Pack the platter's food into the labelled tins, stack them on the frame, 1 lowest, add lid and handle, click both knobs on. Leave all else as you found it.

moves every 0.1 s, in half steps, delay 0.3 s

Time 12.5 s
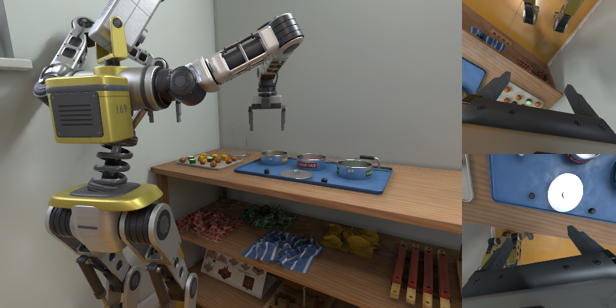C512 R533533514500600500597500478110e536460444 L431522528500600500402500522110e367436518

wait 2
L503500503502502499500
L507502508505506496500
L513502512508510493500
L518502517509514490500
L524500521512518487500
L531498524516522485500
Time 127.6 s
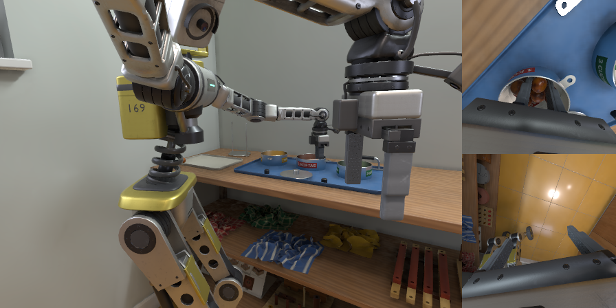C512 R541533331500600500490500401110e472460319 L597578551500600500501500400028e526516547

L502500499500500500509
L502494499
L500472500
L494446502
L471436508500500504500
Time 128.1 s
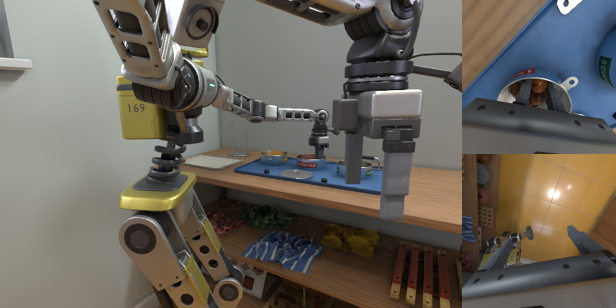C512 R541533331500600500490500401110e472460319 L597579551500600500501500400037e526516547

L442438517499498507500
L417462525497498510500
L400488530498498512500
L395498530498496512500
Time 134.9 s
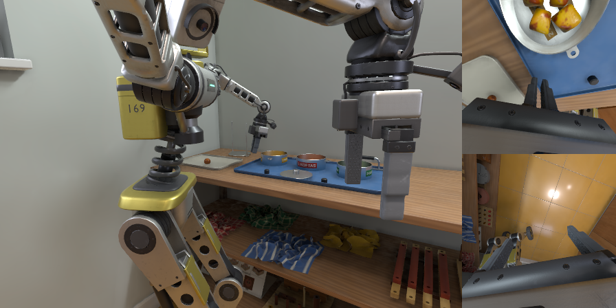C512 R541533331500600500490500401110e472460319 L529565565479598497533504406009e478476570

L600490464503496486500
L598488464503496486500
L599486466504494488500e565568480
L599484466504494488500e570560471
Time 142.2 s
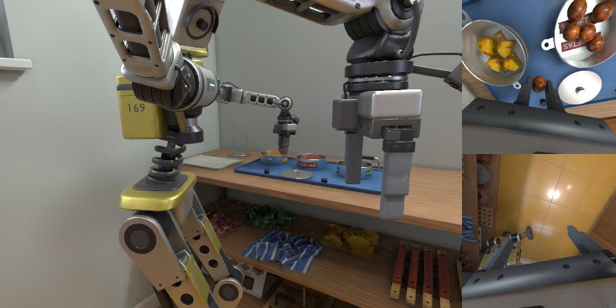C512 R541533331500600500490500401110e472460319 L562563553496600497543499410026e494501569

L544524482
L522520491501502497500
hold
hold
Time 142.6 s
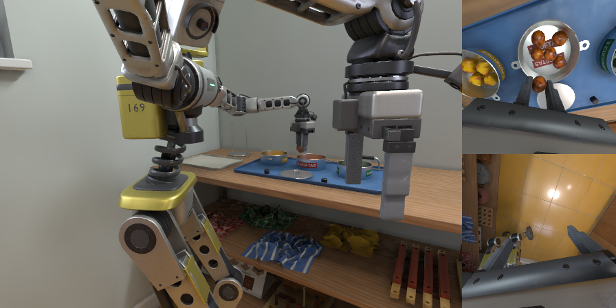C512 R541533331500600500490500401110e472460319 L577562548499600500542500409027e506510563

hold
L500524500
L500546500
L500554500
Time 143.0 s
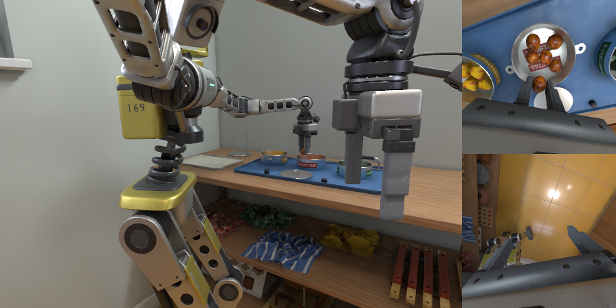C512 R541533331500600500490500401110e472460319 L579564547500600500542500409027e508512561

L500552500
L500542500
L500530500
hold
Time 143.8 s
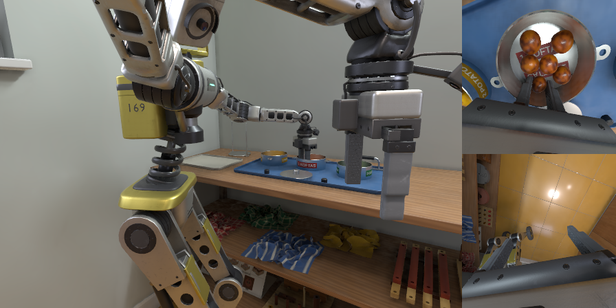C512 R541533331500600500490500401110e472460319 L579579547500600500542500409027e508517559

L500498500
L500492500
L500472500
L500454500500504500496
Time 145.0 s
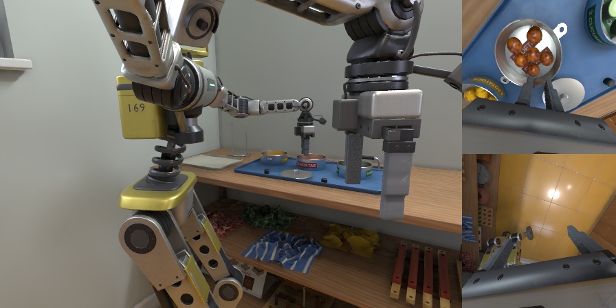C512 R541533331500600500490500401110e472460319 L579565543500600500491500400023e509512561

L500500485500550500500
L500500489500540500500
L500500494500522500500
L499500498500506500497
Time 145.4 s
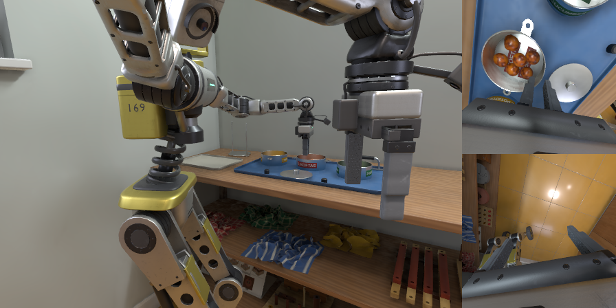C512 R541533331500600500490500401110e472460319 L579565539500600500450500413018e510512560

L500500500
hold
hold
hold
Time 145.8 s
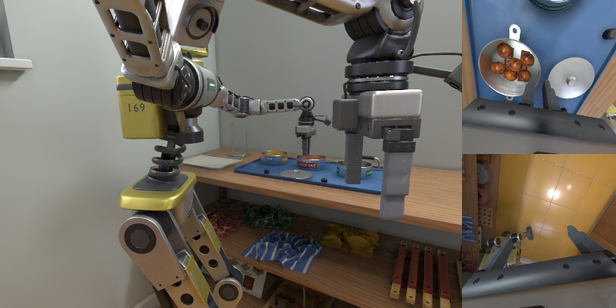C512 R541533331500600500490500401110e472460319 L579565538500600500442500419015e510512560

L500522500
L500542500
L500542500
L500532500
L500516500
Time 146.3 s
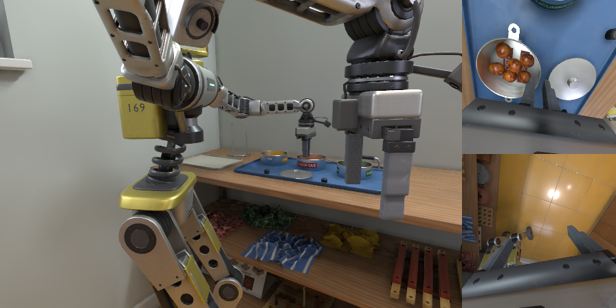C512 R541533331500600500490500401110e472460319 L579569539500600500442500419015e510513560

hold
L500500500
L500500500500500500484
hold
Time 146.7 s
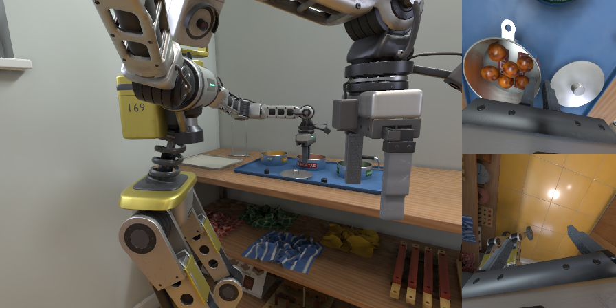C512 R541533331500600500490500401110e472460319 L579573538500600500442500419015e510514559

hold
hold
L500492500
L500478500
L503466501
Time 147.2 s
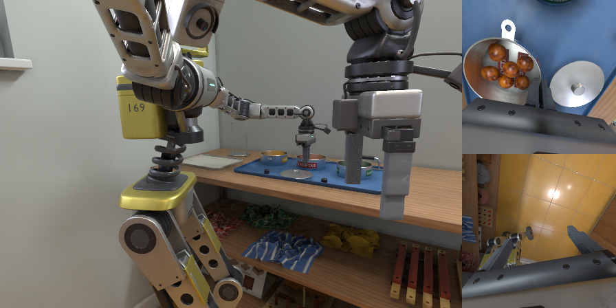C512 R541533331500600500490500401110e472460319 L579573538500600500442500419004e510515559

L502462499
L500470500
hold
hold
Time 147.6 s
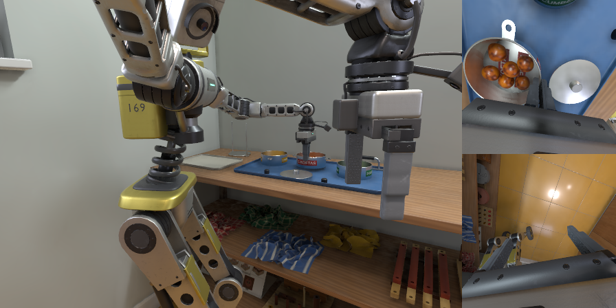C512 R541533331500600500490500401110e472460319 L579569539500600499442499419004e510513560

L500498500
hold
L493488509
L479470524502502499500
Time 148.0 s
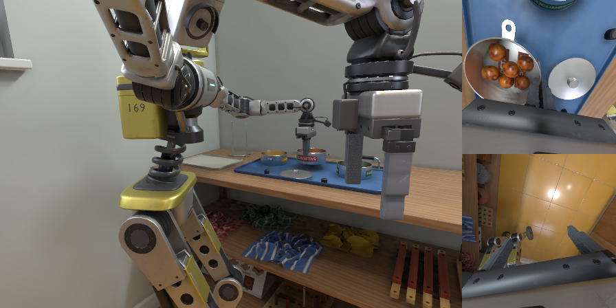C512 R541533331500600500490500401110e472460319 L579566539500600500442499419004e510512560

L465454542502506499500
L451444559502508499500
L441442567502508499500
L439442568500508500500
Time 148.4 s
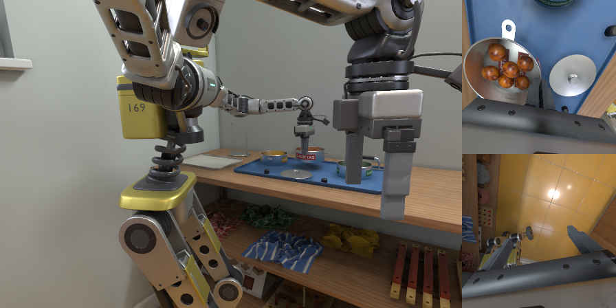C512 R541533331500600500490500401110e472460319 L576562542500600500441500420004e505508564

L441442567500508500500
L442440569502508499500
L440442570502510499500
L440444570502510499500
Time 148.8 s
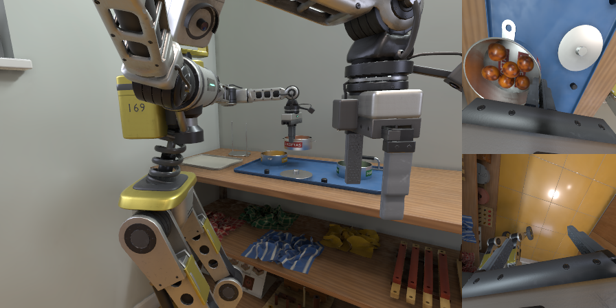C512 R541533331500600500490500401110e472460319 L565551555500600500436500423004e494497569

L439446572502508499500
L439450572500508500500
L437454573500510500500e448466489
L436458576502510499500
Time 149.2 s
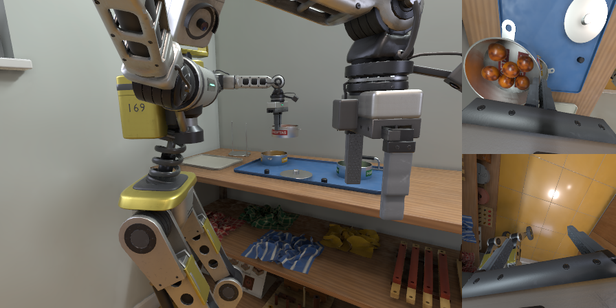C512 R541533331500600500490500401110e472460319 L550537572500600500430500429004e476477570

L434462577502508499500
L432464577502508499500
L433468579502510499500
L433474579503512501500
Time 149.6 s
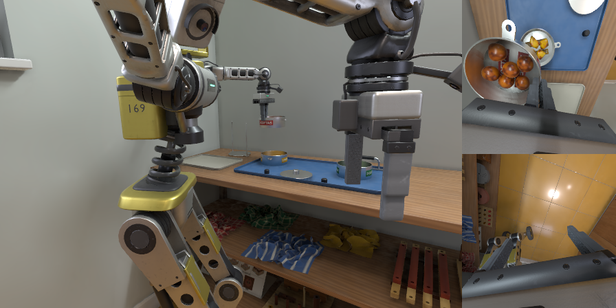C512 R541533331500600500490500401110e472460319 L535527589501600500425500434004e465470568

L433478579503510501500
L431480580502510499500
L431480580502510499500
L431482580502510499500
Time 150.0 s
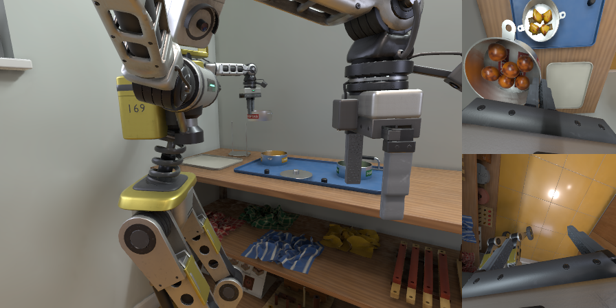C512 R541533331500600500490500401110e472460319 L520521606500600500420500440004e460468566

L433488579502510499500
L435500578503510501500
L449524560503508501500
L473554530
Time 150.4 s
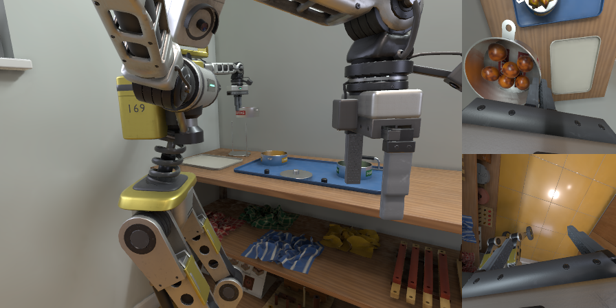C512 R541533331500600500490500401110e472460319 L505517624501600500416501446004e462470567

L494568511502502499500
L501564502
L500544500
L500518500
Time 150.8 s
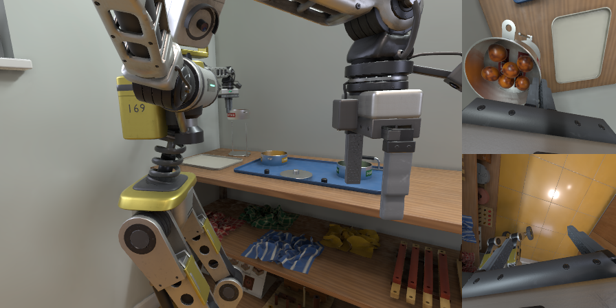C512 R541533331500600500490500401110e472460319 L495525634501600500414501450004e465475569

hold
hold
hold
hold
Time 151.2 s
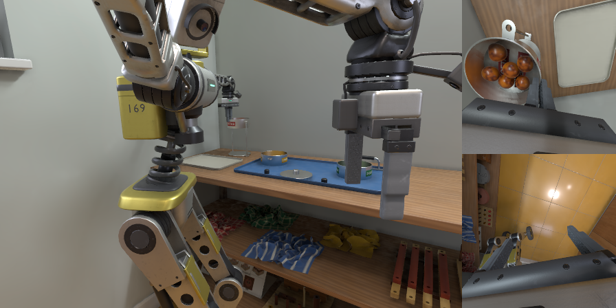C512 R541533331500600500490500401110e472460319 L495534635501600500413501450004e464477569

hold
L502496499
hold
hold
hold
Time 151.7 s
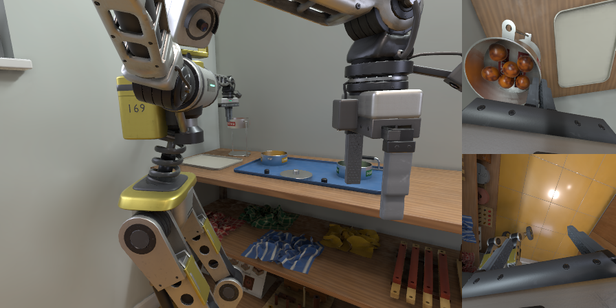C512 R541533331500600500490500401110e472460319 L496534635501600500413501450004e464477569

L497504499
L497510499501502497500
L497516499
L500522500
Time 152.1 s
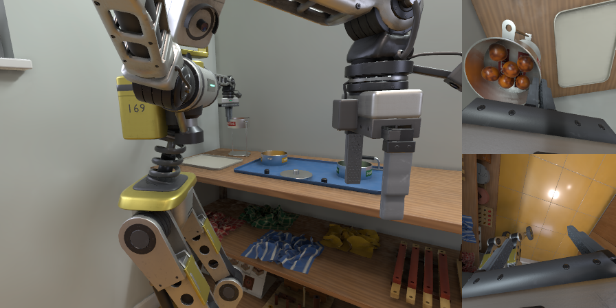C512 R541533331500600500490500401110e472460319 L496534634501600500413501450004e464477569

L500534500500500500500
L502548499
L500556500
L500560500
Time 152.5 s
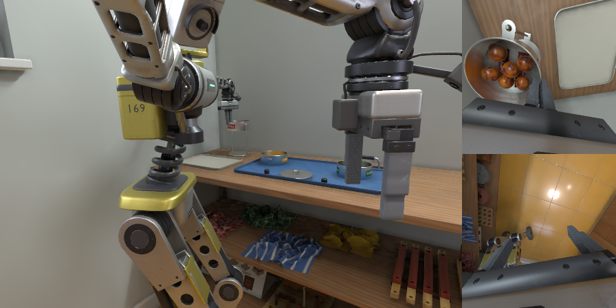C512 R541533331500600500490500401110e472460319 L495540634501600500413501451004e463479569

L500562500
L500562500
L500562500
L500560500
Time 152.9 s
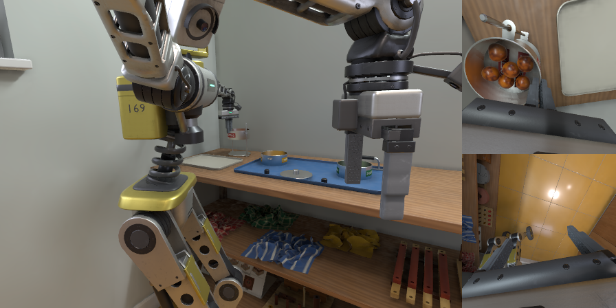C512 R541533331500600500490500401110e472460319 L495554634501600500413501451004e465483570

L500552500
L500544500
L500530500
L501516502
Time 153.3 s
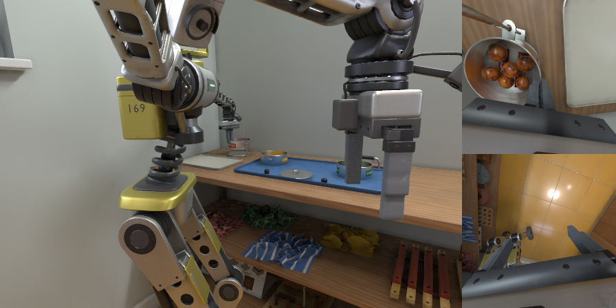C512 R541533331500600500490500401110e472460319 L495567634501600500413501451004e469488571

L501506502
hold
L500498500
hold
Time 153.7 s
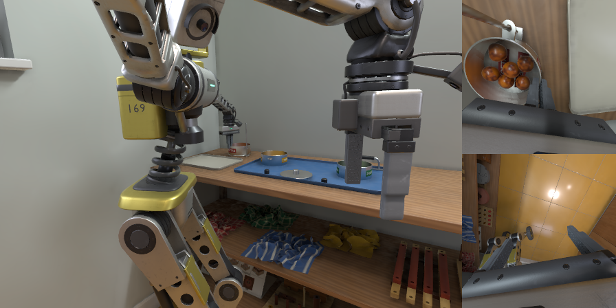C512 R541533331500600500490500401110e472460319 L495572634501600500413501451004e471490571

hold
hold
L500500500500500500512
hold
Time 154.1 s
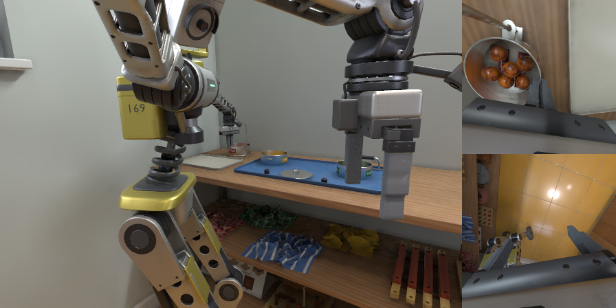C512 R541533331500600500490500401110e472460319 L495572634501600500413501451004e471490571

hold
hold
L501488497e481498497
L501464493500502500500
L503454475500508500500
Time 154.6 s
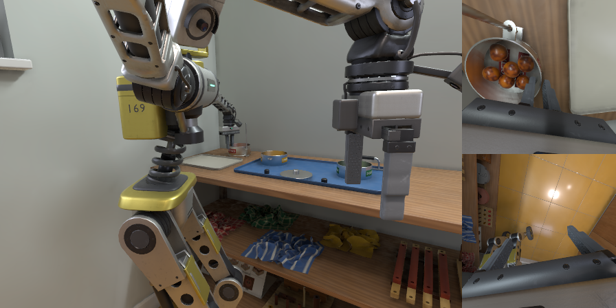C512 R541533331500600500490500401110e472460319 L495572634501600500413501451016e471490571

L508460445500520500500
L512474424500528500500
L516492412500534500500
L521508407498536501500
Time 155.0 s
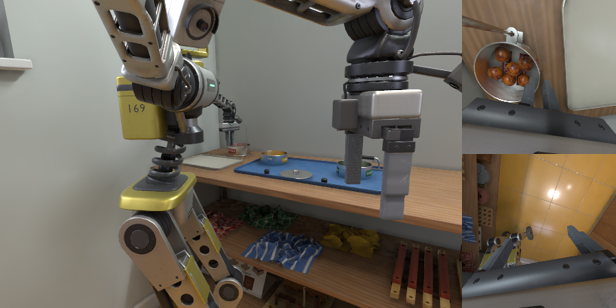C512 R541533331500600500490500401110e472460319 L496565630501600500411501455016e461484570

L529512406498538501500e471480486
L539510411498538501500e486488493
L554508420498540501500e504496500
L565508431498540501500e523508510
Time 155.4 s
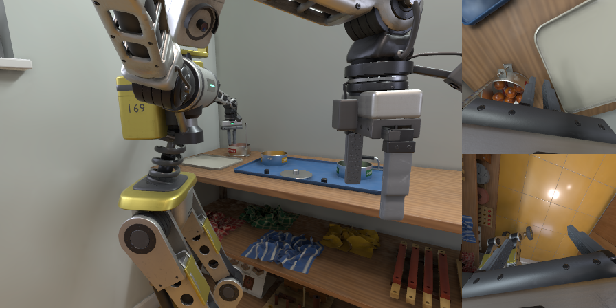C512 R541533331500600500490500401110e472460319 L500564611500600501402501480016e451477566

L576506443498538501500
L585504455500536500500
L589504464500536500500
L583502471498532501500
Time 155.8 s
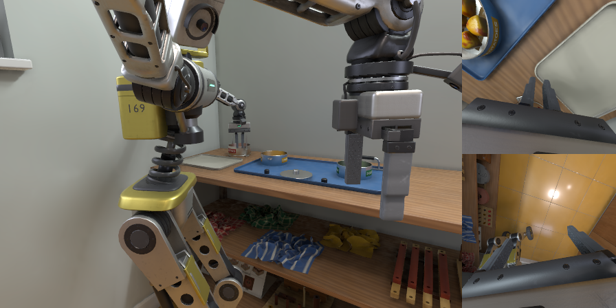C512 R541533331500600500490500401110e472460319 L513565594500600500400500510016e456478567

L571502478500526500500
L548502485500518500500
L521500494
hold
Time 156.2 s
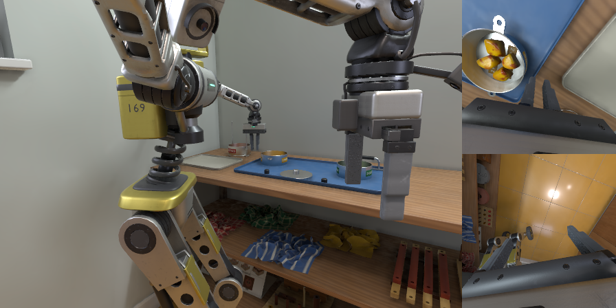C512 R541533331500600500490500401110e472460319 L531566587500600500406500535016e468483571

L500500500
hold
L500510500
L498530501
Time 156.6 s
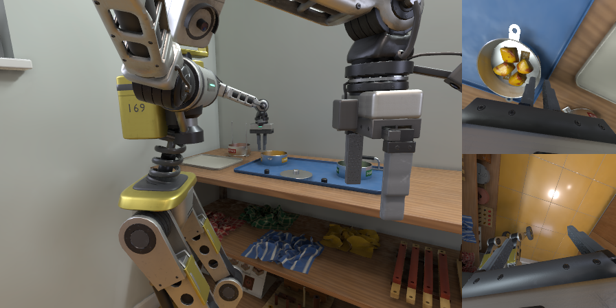C512 R541533331500600500490500401110e472460319 L536566585500600500408500540016e471484571

L500542500
L500536500
L500524500
hold
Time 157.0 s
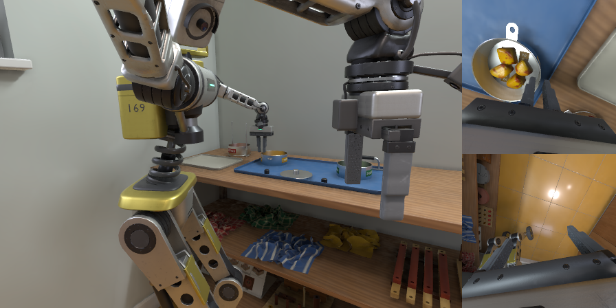C512 R541533331500600500490500401110e472460319 L536572585499600500408500540016e473485571

L500502500
L500500500500500500484
hold
hold
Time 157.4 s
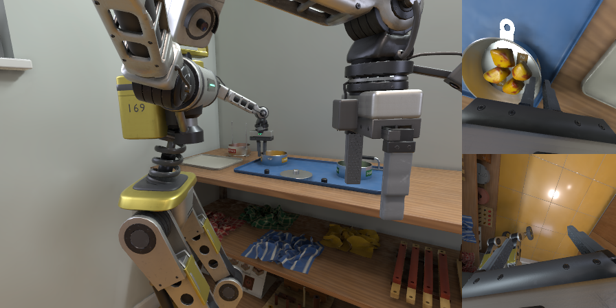C512 R541533331500600500490500401110e472460319 L536575585500600500408500540016e474485571

hold
L500498500
L500486500
L502472499
L502464499
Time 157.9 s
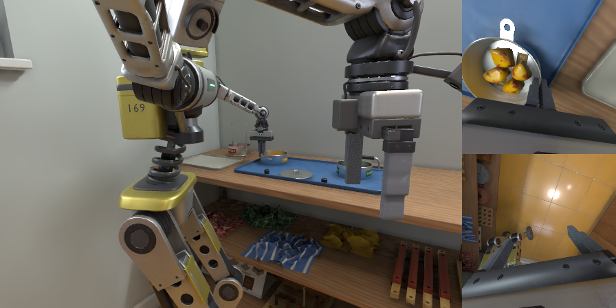C512 R541533331500600500490500401110e472460319 L536575585500600500408500540004e474485571

L501464502e482498499
L501476502499500498500
hold
hold
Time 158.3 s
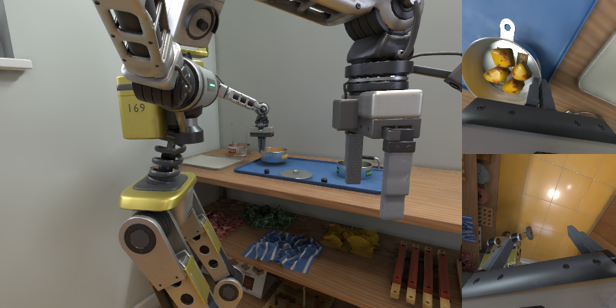C512 R541533331500600500490500401110e472460319 L536568585499600500408499540004e471484571

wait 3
L499500498
hold
hold
L500498500499500498500
